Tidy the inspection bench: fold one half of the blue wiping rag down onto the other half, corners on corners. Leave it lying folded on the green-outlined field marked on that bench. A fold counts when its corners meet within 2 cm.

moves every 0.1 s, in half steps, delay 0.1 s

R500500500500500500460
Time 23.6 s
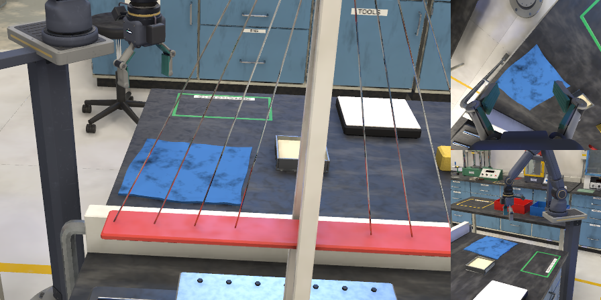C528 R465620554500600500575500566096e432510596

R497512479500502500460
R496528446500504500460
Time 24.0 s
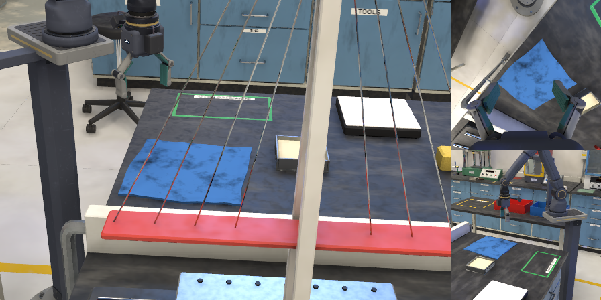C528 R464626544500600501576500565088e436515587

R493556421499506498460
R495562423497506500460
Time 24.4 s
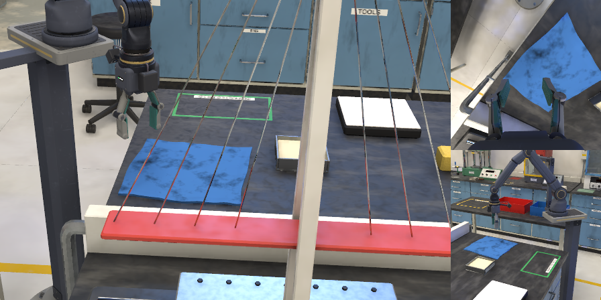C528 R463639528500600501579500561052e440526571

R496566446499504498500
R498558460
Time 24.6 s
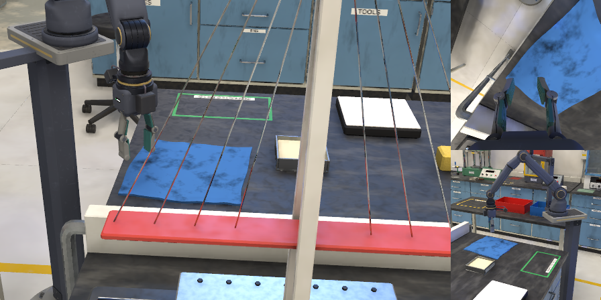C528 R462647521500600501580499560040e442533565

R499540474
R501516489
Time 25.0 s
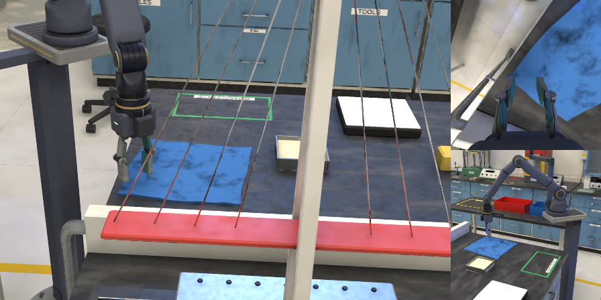C528 R462652518500600500580500560040e442538561

hold
R499502498
R499506496
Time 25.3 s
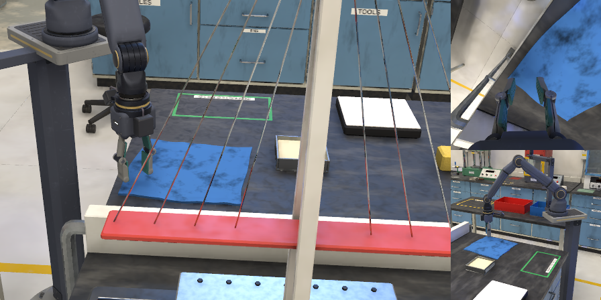C528 R462652518500600500580500560040e442538561

R498508494
R498508494498500501500
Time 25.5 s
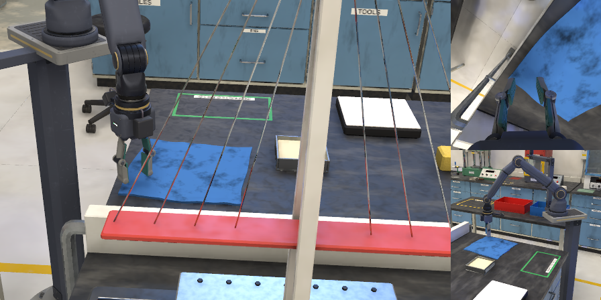C528 R462653517500600500580500560040e442538561

R496508493
R498508494
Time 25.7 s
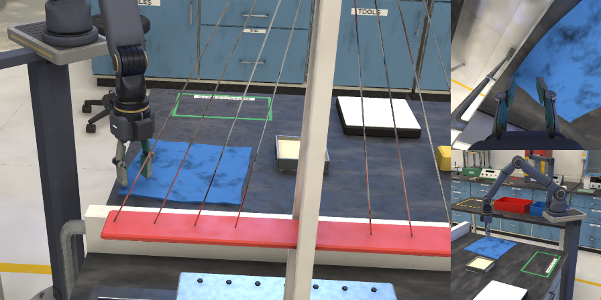C528 R461654516500600499580500560040e443539560

R497510497
R499510498
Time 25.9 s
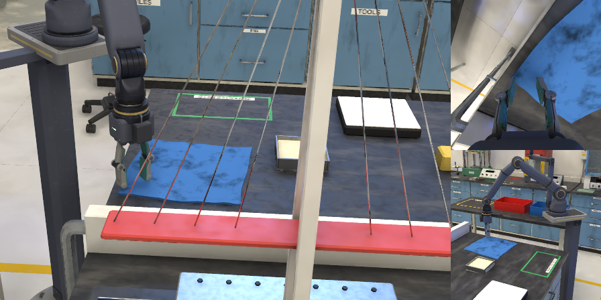C528 R461655516500600499580500560040e443540560

R499510498
R500510500
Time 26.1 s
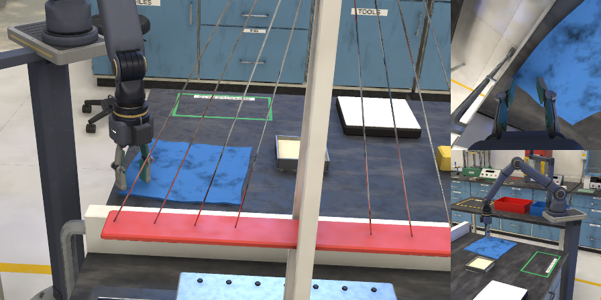C528 R461656516500600499580500560040e443541559

R500510500
R502508499
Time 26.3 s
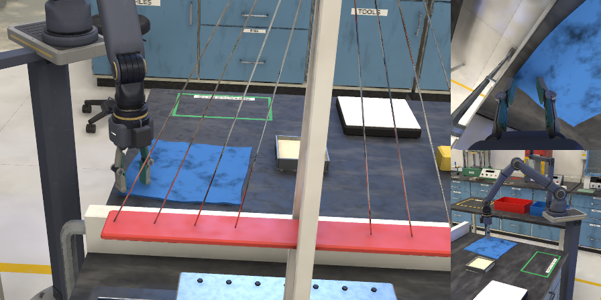C528 R461657516500600499580500560040e443541559

R502508499
R500510500
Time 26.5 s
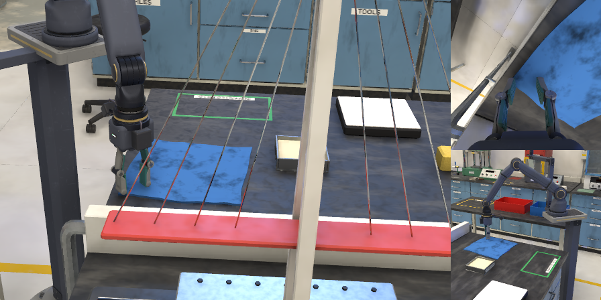C528 R461658516500600499580500560040e443542558

R500512500
R500500500
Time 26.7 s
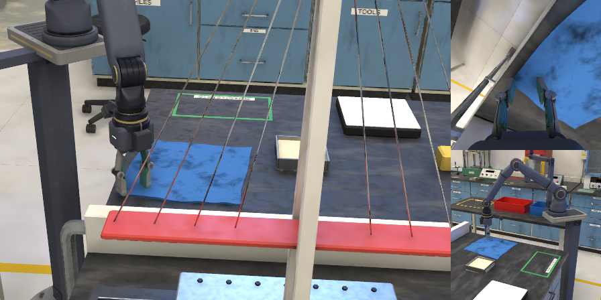C528 R461659516500600499580500560040e443542558

hold
hold
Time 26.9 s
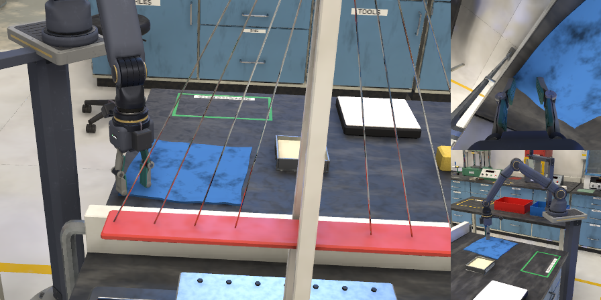C528 R461658516500600499580500560040e443542558

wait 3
R500504503
R500504503501502502490
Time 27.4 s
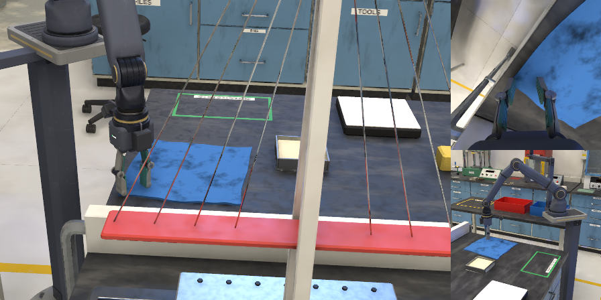C528 R461658516500600499580500560040e443542558

R498504501501500502490
R500504500500500500490
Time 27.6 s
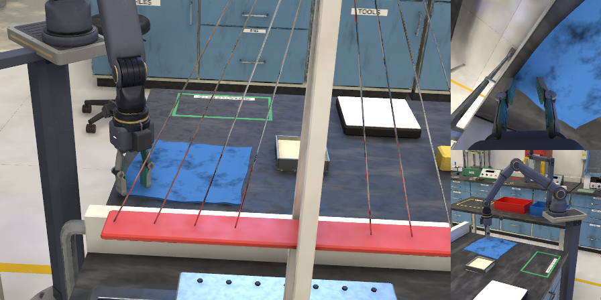C528 R461658516500600500580501560040e443542558

hold
hold
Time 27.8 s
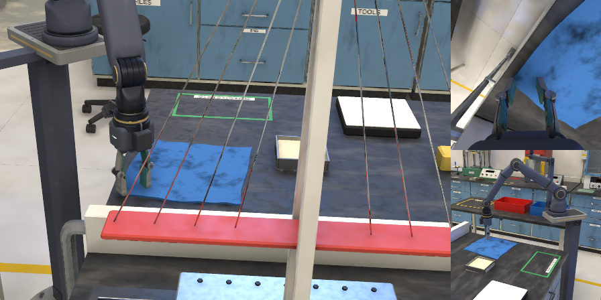C528 R461658516500600499580500559035e443542558

R498504501500500500490
R498506501500500500490
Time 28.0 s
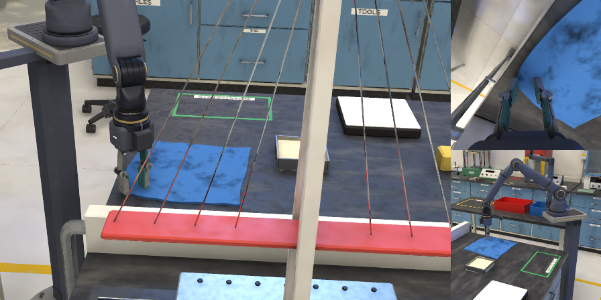C528 R461658516500600499580500559030e443542558

R498506501501500502490
R498504501501500502490
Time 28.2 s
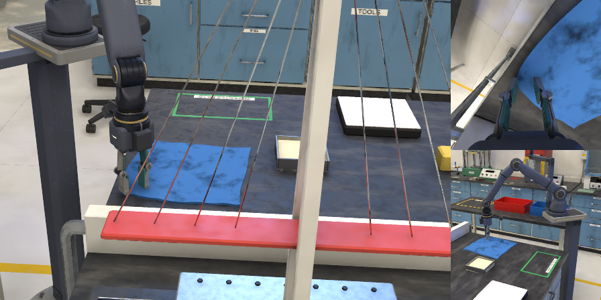C528 R461658516500600500580500560030e443542558

hold
R498506501500500500490
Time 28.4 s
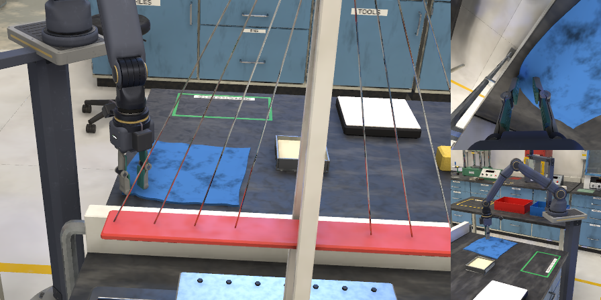C528 R461658516500600500580500560021e443542558

R498506501500500500490
R498506501500500500490
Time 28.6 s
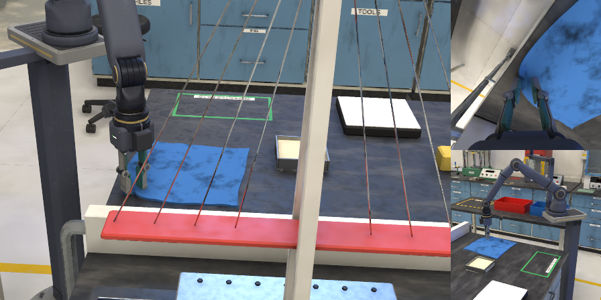C528 R461658516500600500580500560021e443542558

R498506501500500500490
R498506501500500500491
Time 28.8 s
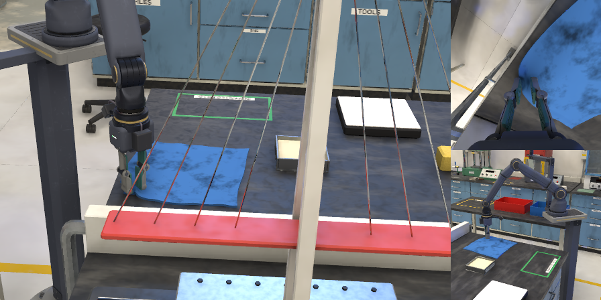C528 R461658516500600500580500560011e443542558

R498504501501500502494
R498504501501500502494
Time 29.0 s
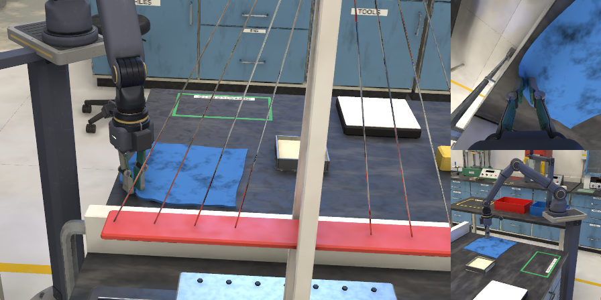C528 R461658516500600500580500560011e443542558

R498506501498500501494
hold
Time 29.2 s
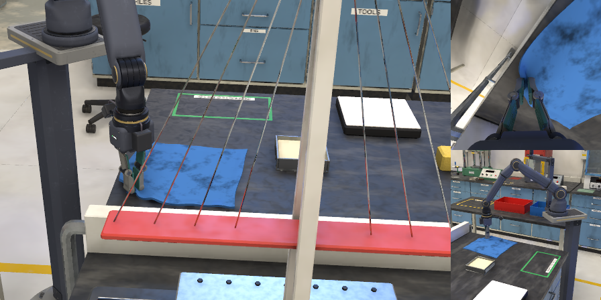C528 R461658516500600499580501560005e443542558

hold
hold
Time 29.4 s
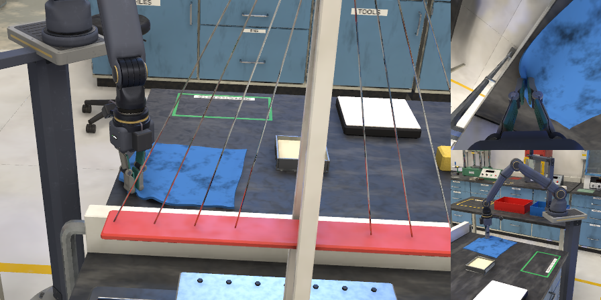C528 R461658516500600499580501560005e443542558

hold
R498504501501500502490
hold
